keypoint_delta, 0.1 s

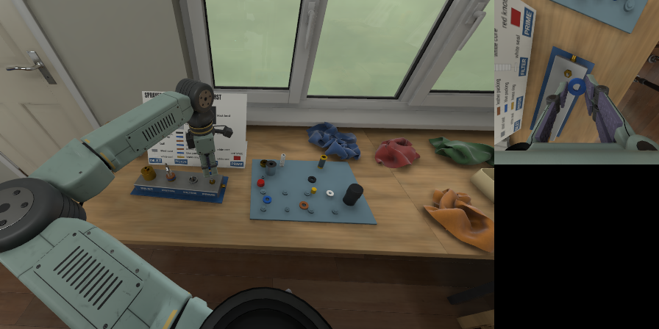R -124 450 455, 1 100 0, 27 -1 -96, 29. Base. Camera 1320, 0 69 72, 100 0 0

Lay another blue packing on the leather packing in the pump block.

R446490514501500490495500510
